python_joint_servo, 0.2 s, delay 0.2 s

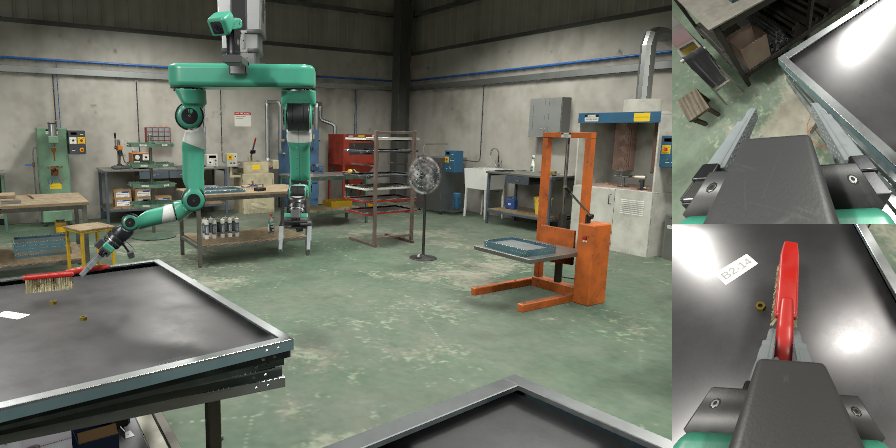R joints 75 -7 86 8 -35 -10, 117 -569 209, 25 -65 -72, -94 -35 -1, 22. L joints 1 -35 132 1 -48 -1, 274 200 336, 75 0 -66, 0 -100 0, 80. Torso joints 552. Base. Camera 2102 316 723, -99 1 -16, 1 100 1
right.servo_j([1.312, -0.125, 1.493, 0.131, -0.602, -0.176])
right.gripper.move(0.022)
left.servo_j([0.010, -0.611, 2.304, 0.012, -0.840, -0.015])
left.gripper.move(0.080)
torso.move(0.552)
base.move(0.000, 0.000, 0.000)

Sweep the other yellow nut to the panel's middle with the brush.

right.servo_j([1.503, -0.054, 1.273, 0.591, -0.559, -0.833])
right.gripper.move(0.000)
left.servo_j([0.008, -0.610, 2.304, 0.010, -0.839, -0.012])
